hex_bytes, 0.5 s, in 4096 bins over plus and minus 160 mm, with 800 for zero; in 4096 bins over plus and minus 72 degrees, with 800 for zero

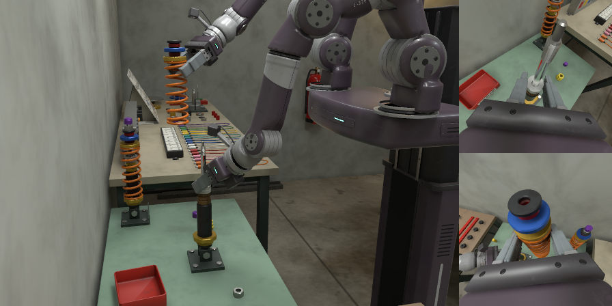R -134 95 1117, -66 56 -51, -61 0 79, 58. L -63 359 971, -60 62 51, 65 0 76, 33. Base. Camera 1274, 0 28 96, 100 0 0

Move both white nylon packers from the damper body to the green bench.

7FF8048008008008007E5AE18025C3800800800C23800800800
